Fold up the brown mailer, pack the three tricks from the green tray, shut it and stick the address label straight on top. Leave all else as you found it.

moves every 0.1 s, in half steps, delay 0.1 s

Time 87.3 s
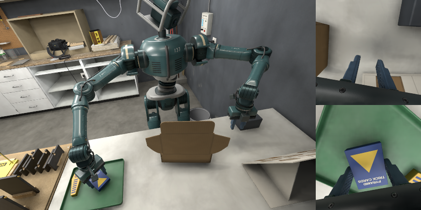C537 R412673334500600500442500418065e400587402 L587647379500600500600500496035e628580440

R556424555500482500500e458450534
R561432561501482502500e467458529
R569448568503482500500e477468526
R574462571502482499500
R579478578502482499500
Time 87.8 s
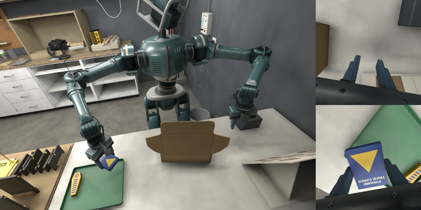C537 R426655349500600499455499411065e390576410 L587646379500600500600500496035e628580440

R585488581500482500500
R587494584501480502500
R587492584500480500500
R589492583502482499500
R589494580502482499500e528490470
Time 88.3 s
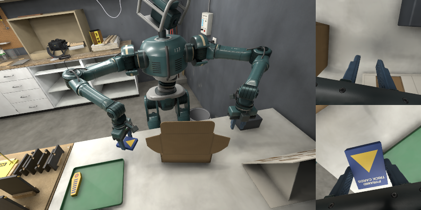C537 R448651371499600499472499404065e389574411 L587647379500600500600500496035e628580440

R594498558502484499500
R600502530500488500500
R606506505500490500500
R608508488502490499500e598502437
R610508481502492499500
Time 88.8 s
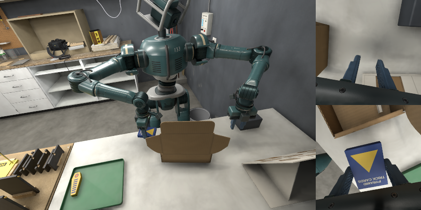C537 R474650383499600500485499401065e404574398 L587647379500600500600500496035e628579440

R611508479499492498500
R612508480499492498500
R603508482499492498500
R565504489
hold
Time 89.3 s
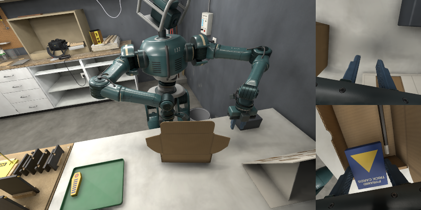C537 R503653378500600500492500400065e432577387 L587646379500600500600500496035e628579440

hold
hold
hold
hold
R499530498
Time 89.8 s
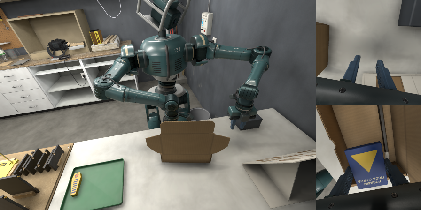C537 R506653378500600500493500400065e434577386 L587647379500600500600500496035e628579440

R499562498
R497576500
R499572498500500500500
R500564500
R500554500
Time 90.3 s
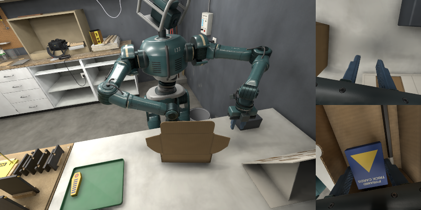C537 R505667377500600500493500400065e436585387 L587647379500600500600500496035e628579440

R500542500
R500532500500500500513
R500516500
hold
hold
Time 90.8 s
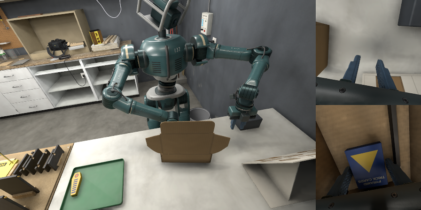C537 R506678378500600500493500400076e438591387 L587646379500600500600500496035e628579440

hold
hold
R500462500e496472495
R500422500500502500500
R496402501499506498500
R487404503499512498496
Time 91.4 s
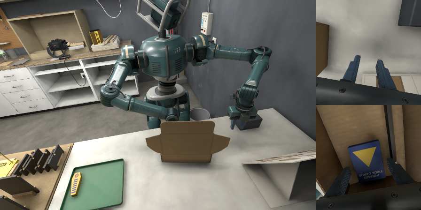C537 R505670377500600500492500400078e437586387 L587647379500600500600500496035e628580440

R461418505499518498500
R433438512498524497494
R404464517498528497500
R384486521498530497500
R376498517498530497500e379490563
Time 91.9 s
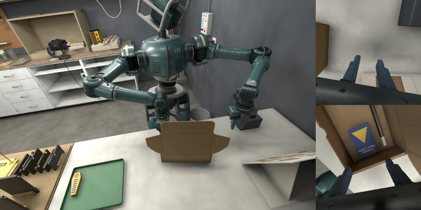C537 R492651380503600497474498403072e419575391 L587647379500600500600500496035e628580440

R376500511498528497495e389492573
R382500496498528497500
R387504477498528497500
R393508455498528497500
R396510440498528497496
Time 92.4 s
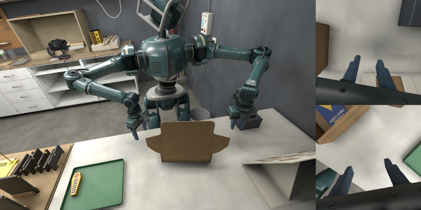C537 R460650380505600493449497414067e390575410 L587646379500600500600500496035e628580440

R400512429498528497500
R401512423498530497500
R401512420496530495500e489502519
R401512420495528497495e497500505
R401510420495528497500e500500500
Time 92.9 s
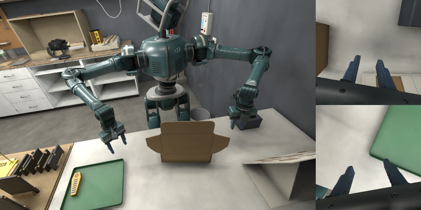C537 R433653361507599490428498431063e382577420 L587647379500600500600500496035e628580440

R404510421496528495500
R404512421498528497500
R404512421496528498496
R404512421495528497500
R406512424495528497497
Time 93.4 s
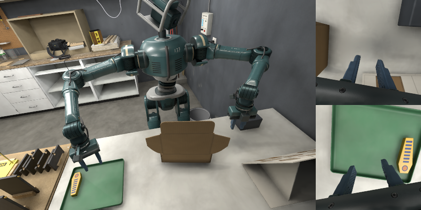C537 R407657339507599485412498452054e385579416 L587646379500600500600500496035e628580440

R423510436496524498500
R441508448498518497500
R447508453498516497500
R459508464497514500500
R481504482
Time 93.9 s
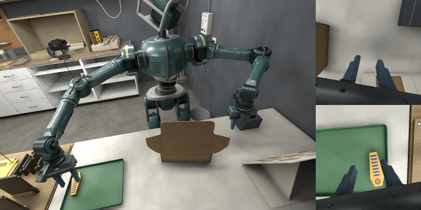C537 R387659323506598481404501471051e396585404 L587646379500600500600500496035e628580440

hold
hold
hold
R501522514500500500497
R499544531500500500496
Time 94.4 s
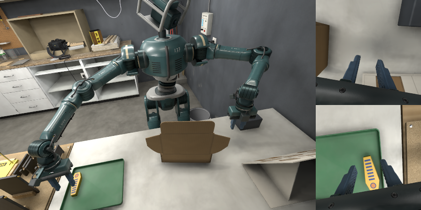C537 R384659321505598480403500474051e400587402 L587646379500600500600500496035e628580440

R497552538
R499548531500502500500
R499542518
R499534506
R500532500
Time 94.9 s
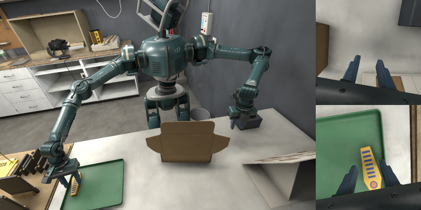C537 R384671328505598480403500475047e393590408 L587646379500600500600500496035e628580440

R502530499
R500518500
hold
R500500500
hold
R500500500500500500475
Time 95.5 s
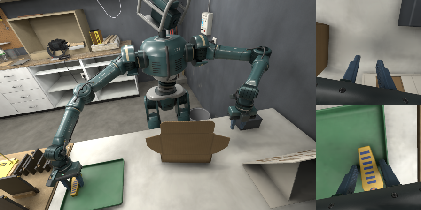C537 R384677328505598480403500475047e396594407 L587646379500600500600500496035e628580440

hold
hold
hold
hold
hold
R500476500
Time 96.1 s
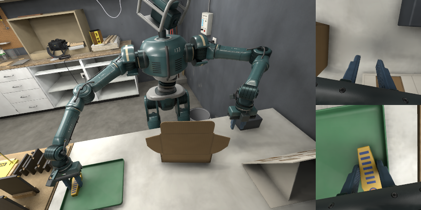C537 R384677328505598480403500475036e396594407 L587646379500600500600500496035e628580440

R504450502500498500500
R528438519500486500500
R554438539500476500500
R569438552500470500500e450448550
R576438557502466499500e460458547
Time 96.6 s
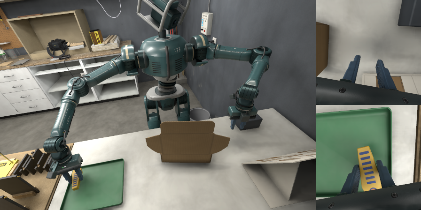C537 R390666332507598480406499466036e388585413 L587647379500600500600500496035e628580440

R581448561502466499500
R585458563500466500500
R591472566500466500500
R597482568503466500500
R600490569503466500500
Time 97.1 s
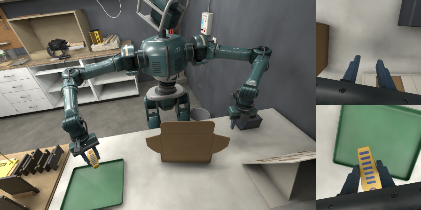C537 R411653349512598483421499439036e379578425 L587647379500600500600500496035e628580440

R600494571502466499500
R600496574502466499500
R601496573500466500500e504496489
R603496572500466500500e513492477 Le502498499
R603496572502466499500
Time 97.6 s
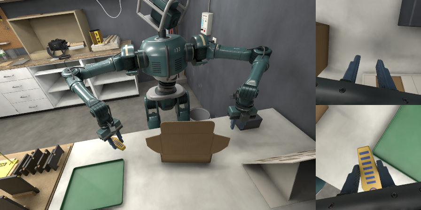C537 R438651368517598488443499418036e378578426 L587646379500600500600500496035e628579440

R601496570502466499500
R601496563500468500500
R605498536500476500500
R612502503500484500500
R614504483502488499500e592500410
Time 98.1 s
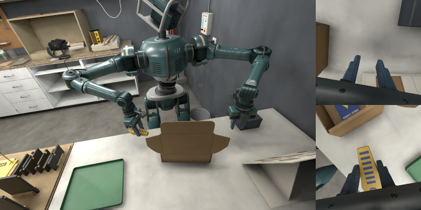C537 R465650385519598493469499405036e387577414 L587646379500600500600500496035e628579440

R615504481502488499500e596498419
R615502481499490498500e598500430
R615504481499490498500e602506439
R615504481500490500500e604508451
R613504482500490500500e609510460
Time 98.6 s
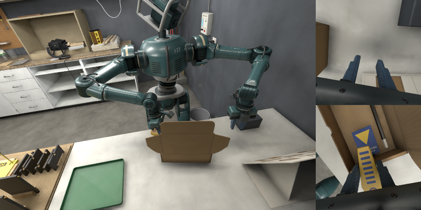C537 R496651380520598496479500402036e413578393 L587646379500600500600500496035e628579440

R612502480499488498500e606508470
R612504480499488498500
R613504479499490498500
R610502481499490498500
R574502487
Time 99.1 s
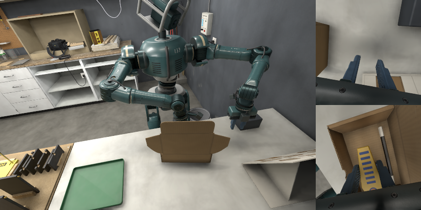C537 R526652375520598498489500401036e443581386 L587647379500600500600500496035e628579440

R529500495
hold
R498500497500500500500
hold
R500500500
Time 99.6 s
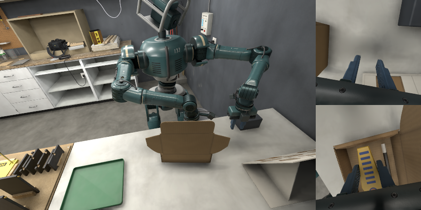C537 R536653374521598498492500400036e452582386 L587646379500600500600500496035e628579440

R500500500
R499524498500498500500
R500556500
R500574500
R500574500
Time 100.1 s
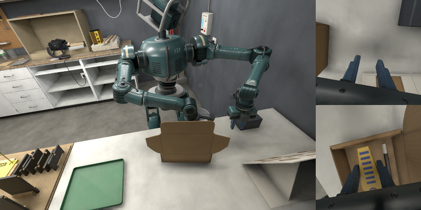C537 R536658374521598499493500400036e453585386 L587646379500600500600500496035e628579440

R500566500
R500556500
R500544500
R500534500500500500512
R499520498
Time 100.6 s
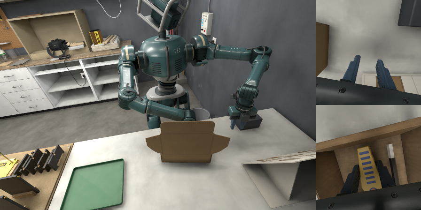C537 R536675374521598499493500400036e456595388 L587647379500600500600500496035e628579440

R500506500
hold
hold
hold
hold
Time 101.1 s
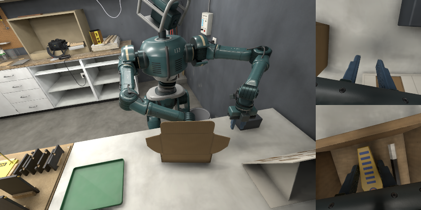C537 R536677374521598499493500400044e456596388 L587647379500600500600500496035e628579440

hold
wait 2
R500464500 L482504496508478507507
R500426500500498500497 L463508496514454512515
R494406499497492500500 L455508495517446515500
R484408502497482500491 L457510494517446515513
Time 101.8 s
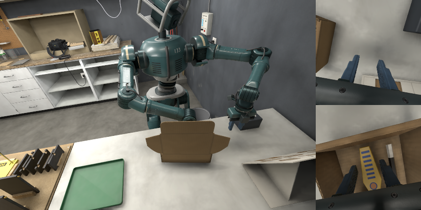C537 R536670374521598499493500400047e455592387 L583647378495600505599505512043e626580437

R465416505496468501500 L457508494515444516500
R443430505493458501494 L455510495517444515508
R417454507490452500500 L457510494517446515500
R395476509490452500493e396472511 L455508492515446516507
R386488511493452501500 L457508494515446516500
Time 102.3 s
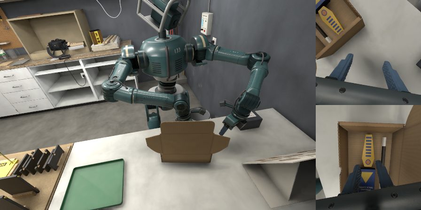C537 R524650375522598499524493403032e440580386 L571650376476596513579512560065e622584432

R386490511493452501494 L455510495517446515507
R386492511491450502500 L455510495517446515500
R385492509491450502494 L457508494515446516507
R385492509491452502500 L457508494515444516500e502510506
R387492508491452502495 L458510495517448515503e502510506
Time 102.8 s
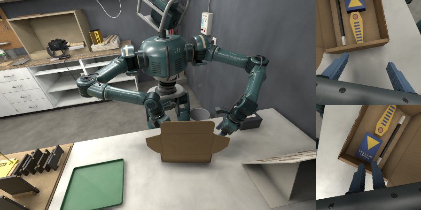C537 R494646377522598500563486424013e410577394 L560652374456589510538508592086e621588432

R393490498491452502500 L462516497512460511500e500512503
R403488480493450501494 L469522499508474507500e498514501
R421484448491450502500 L482524499504486505500e496512498
R438484429491454502500 L492526499501496502500e495512497
R466490448496472501500 L502526499e495512497
